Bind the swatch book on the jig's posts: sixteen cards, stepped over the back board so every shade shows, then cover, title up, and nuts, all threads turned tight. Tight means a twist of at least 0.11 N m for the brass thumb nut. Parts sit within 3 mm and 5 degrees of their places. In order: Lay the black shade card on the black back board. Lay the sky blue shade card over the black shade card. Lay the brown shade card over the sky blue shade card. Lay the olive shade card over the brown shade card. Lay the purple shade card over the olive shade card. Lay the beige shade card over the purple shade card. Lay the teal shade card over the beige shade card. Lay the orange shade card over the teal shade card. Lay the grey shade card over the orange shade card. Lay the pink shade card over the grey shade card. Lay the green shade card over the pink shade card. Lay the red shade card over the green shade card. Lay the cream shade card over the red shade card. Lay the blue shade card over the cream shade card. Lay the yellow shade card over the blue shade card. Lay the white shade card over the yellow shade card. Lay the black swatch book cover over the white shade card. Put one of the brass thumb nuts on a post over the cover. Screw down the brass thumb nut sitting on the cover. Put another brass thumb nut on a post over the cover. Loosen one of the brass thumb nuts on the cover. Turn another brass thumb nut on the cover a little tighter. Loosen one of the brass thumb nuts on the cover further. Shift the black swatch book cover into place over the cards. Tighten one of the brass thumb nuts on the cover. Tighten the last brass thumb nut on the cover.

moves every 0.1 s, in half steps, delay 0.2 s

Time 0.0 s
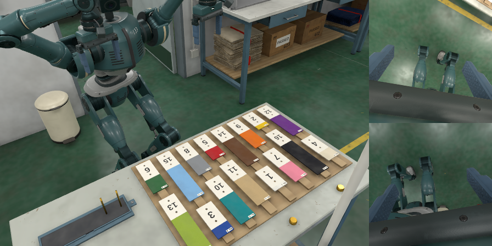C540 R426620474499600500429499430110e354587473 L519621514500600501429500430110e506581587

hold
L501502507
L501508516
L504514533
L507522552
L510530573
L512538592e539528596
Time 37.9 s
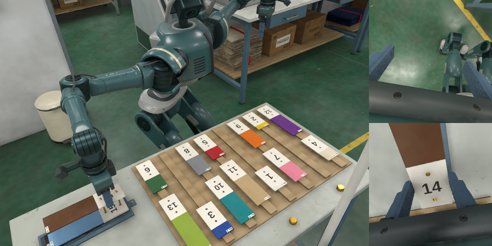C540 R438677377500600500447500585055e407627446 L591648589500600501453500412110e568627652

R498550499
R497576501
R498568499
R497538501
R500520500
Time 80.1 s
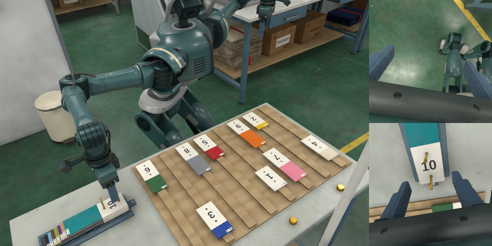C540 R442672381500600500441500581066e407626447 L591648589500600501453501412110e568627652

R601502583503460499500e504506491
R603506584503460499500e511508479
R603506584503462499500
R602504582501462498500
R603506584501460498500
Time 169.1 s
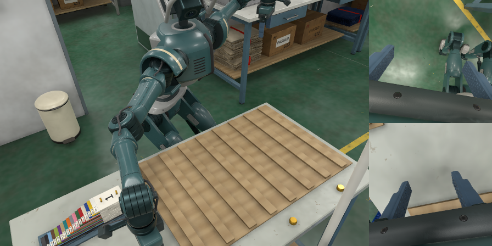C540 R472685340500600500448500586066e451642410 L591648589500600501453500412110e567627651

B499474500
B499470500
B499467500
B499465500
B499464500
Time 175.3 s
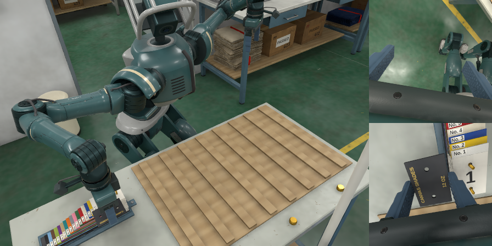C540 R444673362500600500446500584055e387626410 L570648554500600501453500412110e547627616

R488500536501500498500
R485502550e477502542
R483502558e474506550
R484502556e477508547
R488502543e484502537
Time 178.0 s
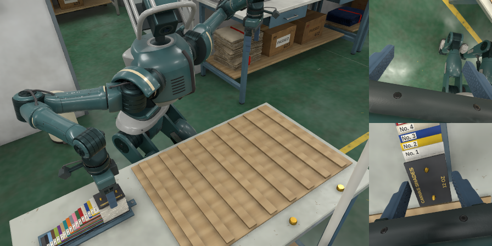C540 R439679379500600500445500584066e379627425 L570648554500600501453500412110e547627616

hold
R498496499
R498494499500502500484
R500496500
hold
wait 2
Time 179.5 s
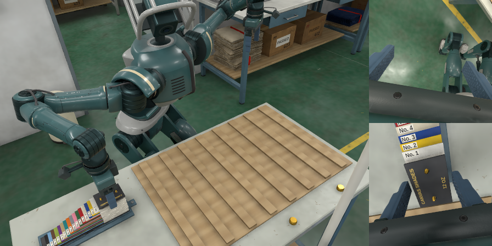C540 R438679379500600500446500584066e379627425 L570648554500600501453500412110e547627616

hold
R500490500
R502482501500500500468
R500486500
hold
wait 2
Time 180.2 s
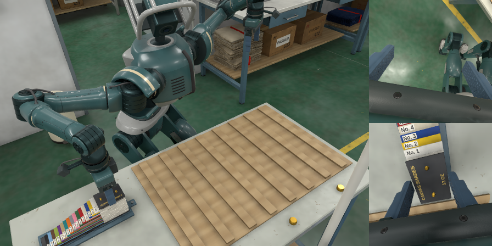C540 R438676379500600500446500584047e379626425 L570648554500600501453500412110e547627616

hold
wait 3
R500502500
R500504500
R500504500
R500504500
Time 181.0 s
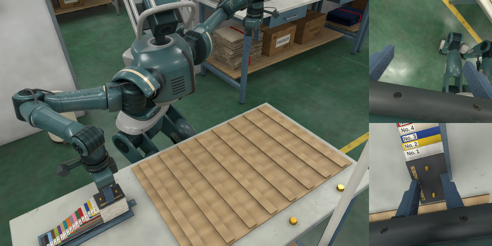C540 R438677379500600500446500584034e379626425 L570648554500600501453500412110e547627616

R500506500
hold
R500508500
hold
R500500500
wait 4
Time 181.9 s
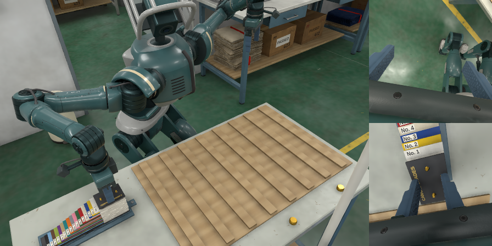C540 R438677379500600500446500584034e379626425 L570648554500600501453500412110e547627616

hold
R502490501500498500504
R506478501500496500500
R525470498500488500500
R550468496500478500500
R582478492502468501500
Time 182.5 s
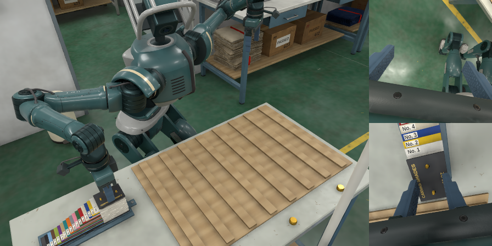C540 R439674379500600500444500583038e380625423 L570648554500600501453500412110e547627616

R605490489502458501500
R622500490500452500500e575518384
R628504491500448500500e591534383
R633506491500448500500e608540388
R634506489501448498500e622546401
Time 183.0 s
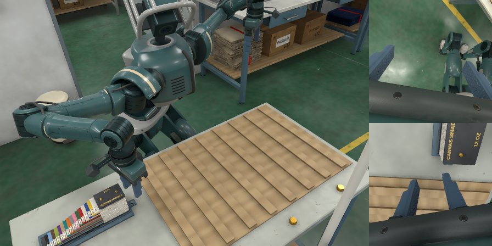C540 R461670377500600500422499562038e392627403 L570648554500600501453501412110e547627616

R634506489501446498500
R633506491501448498500
R633506491500448500500e640550450
R633506491498446499500e641534468
R633506491498446499500e633508482
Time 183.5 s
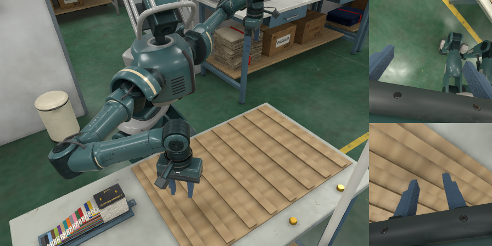C540 R496671374500600501402500518038e425640378 L570648554500600501453501412110e547627616

R633508491498446499500e623484493
R634508489499446497500e621474503
R632510488499448497500e621480514
R630514487498448499500
R626520487498448499500
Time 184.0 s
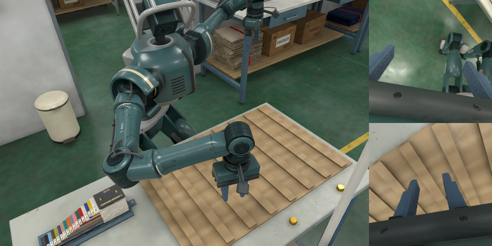C540 R531672372499600501405499469038e460641374 L570648554500600501453501412110e547627616

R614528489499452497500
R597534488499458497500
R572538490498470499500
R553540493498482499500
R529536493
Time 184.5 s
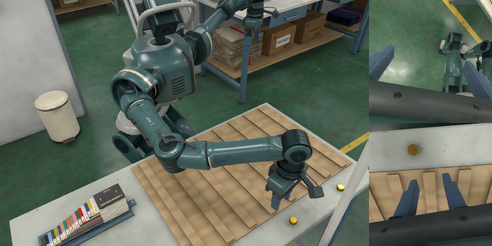C540 R565679369499600501430500429038e495639386 L570648554500600501453501412110e547627616

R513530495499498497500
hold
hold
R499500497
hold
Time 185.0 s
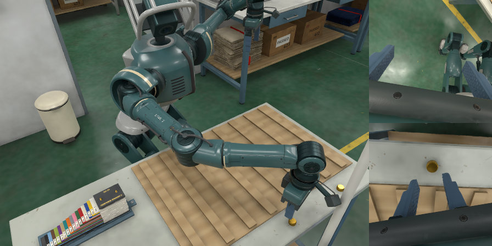C540 R570686369500600501434500425038e499641389 L570648554500600501453500412110e547627616

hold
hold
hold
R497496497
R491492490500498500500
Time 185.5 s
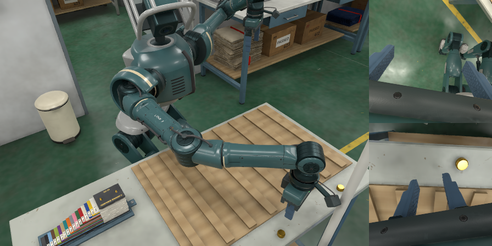C540 R570686368500600500433500425038e498641389 L570648554500600501453500412110e547627616

R484492478500496500500
R475496467500494500500
R470500463500494500500
R471502466500496500500
R481504474500496500500
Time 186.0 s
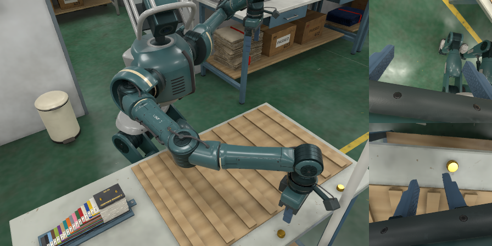C540 R567685364500600500435500424038e496641387 L570648554500600501453500412110e547627616

R488506484
hold
hold
R500500500
hold
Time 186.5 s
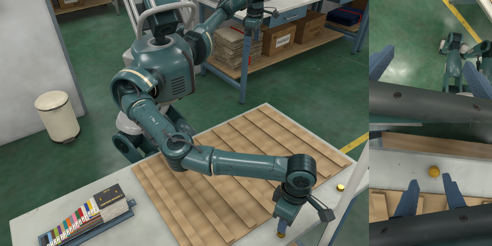C540 R562686358500600500438500422038e492641385 L570648554500600501453500412110e547627616

hold
R497510497
R493520495
R493530495
R496536498
R498534499
R498528499
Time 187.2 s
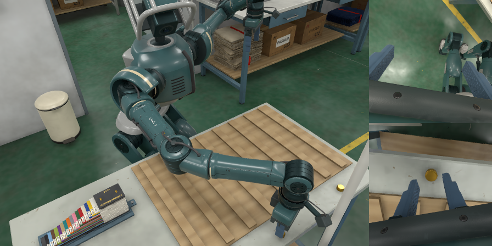C540 R561691357500600500438500422038e491644384 L570648554500600501453500412110e547627616

R498518499
R500510500500500500462
hold
hold
hold
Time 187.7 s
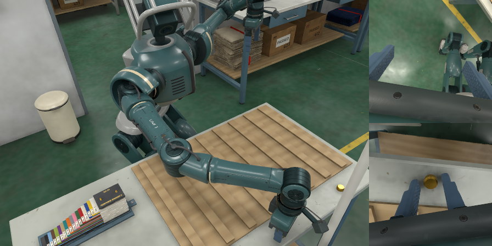C540 R561696357500600500438500422027e491646384 L570648554500600501453500412110e547627616

hold
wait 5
R500498500
R500488500
R500474500
R500454500
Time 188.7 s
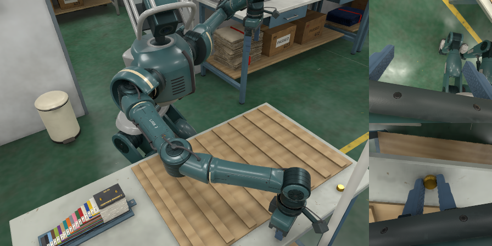C540 R561695357500600500438500422021e491645384 L570648554500600501453500412110e547627616

R496436500500502500500
R483416504500504500500
R464402508500504500500
R435406513500506500500
R409422519500506500500e408472462
